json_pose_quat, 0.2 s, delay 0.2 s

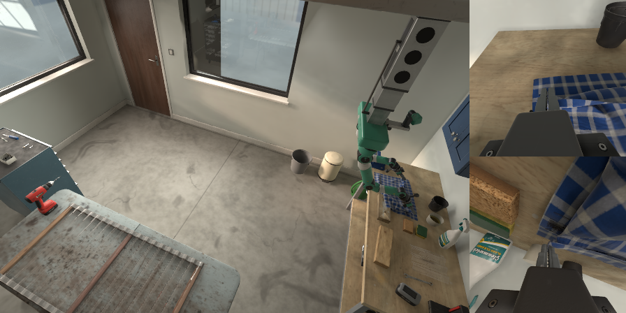R 549 -208 926, 72 -5 -69, -16 96 -24, 2. L 523 165 925, 75 5 -66, 7 -100 0, 2. Base. Camera -508 -1724 2569, -22 68 -70, 94 34 3
{"right": {"position": [0.549, -0.208, 0.926], "rotation": [0.385, -0.121, 0.911, -0.081], "gripper": 0.002}, "left": {"position": [0.523, 0.165, 0.925], "rotation": [0.013, -0.911, -0.031, -0.411], "gripper": 0.002}, "base": [0.000, 0.000, 0.000]}

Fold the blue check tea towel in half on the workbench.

{"right": {"position": [0.550, -0.209, 0.927], "rotation": [0.387, -0.121, 0.911, -0.081], "gripper": 0.000}, "left": {"position": [0.524, 0.164, 0.926], "rotation": [0.013, -0.911, -0.031, -0.412], "gripper": 0.005}, "base": [-0.021, -0.009, 0.022]}
